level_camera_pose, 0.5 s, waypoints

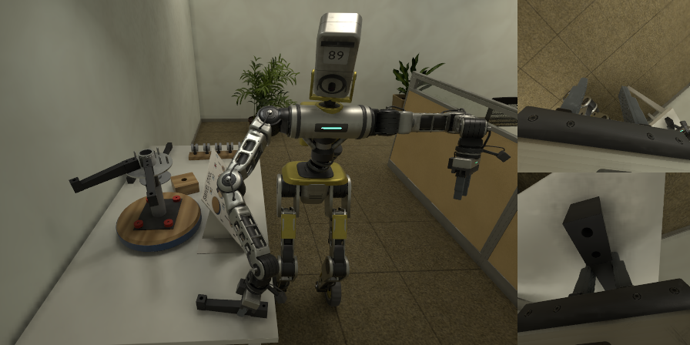R -45 821 552, -34 94 4, -12 0 -99, 25. L 654 509 744, 0 96 -29, -75 -19 -63, 52. Base. Camera 839, 0 51 86, 100 -1 0
R489705388466594504488500401025 L664627436500596471425481437052 B500500500

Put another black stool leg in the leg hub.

R487690388467594505486500401016
